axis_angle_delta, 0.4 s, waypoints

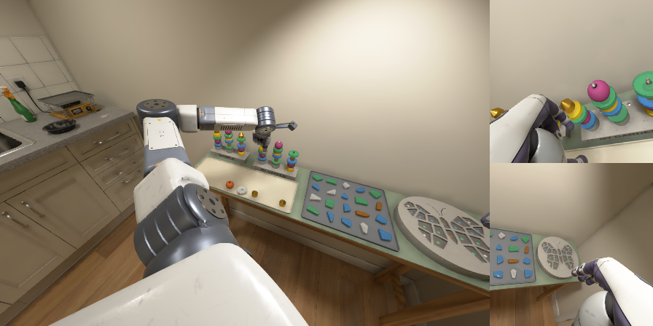R 476 30 424, 0 0 -100, 100 0 0, 96, tips 15 -12 123, 21 106 124, 4 106 125, -13 107 122, -28 104 102. L 452 586 173, 0 0 -100, -51 -86 -1, 25, tips 15 -19 124, 15 -74 125, 6 -43 74, -10 -40 66, -21 -39 60. Base. Head 63 40. Camera 88 75 610, 35 68 -64, 89 -46 0

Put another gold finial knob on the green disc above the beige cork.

right position: 0.1 0.0 0.0
left position: -1.1 -13.8 -7.6; rotation: -0.02 0.00 1.00 20.4; gripper: 2.4; thumb: 0.0 0.0 0.0; index: 0.0 0.0 0.0; middle: 0.0 0.0 0.0; ring: 0.0 0.0 0.0; little: 0.0 0.0 0.0
base: 0.0 0.0 0.0
head: -0.1 0.0
